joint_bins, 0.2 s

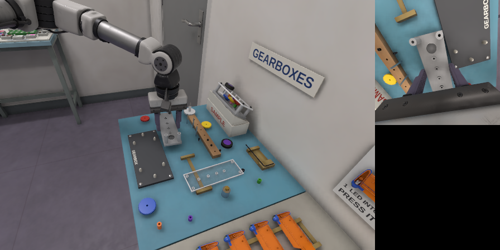R joints -22 91 104 105 93 76 53, 661 -241 35, 0 0 -100, -68 73 0, 55. Torso joints 650. Base. Camera 241 -512 444, 70 33 -63, 47 -88 5

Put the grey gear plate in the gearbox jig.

125 132 126 150 129 129 104 115 128 128 128 128
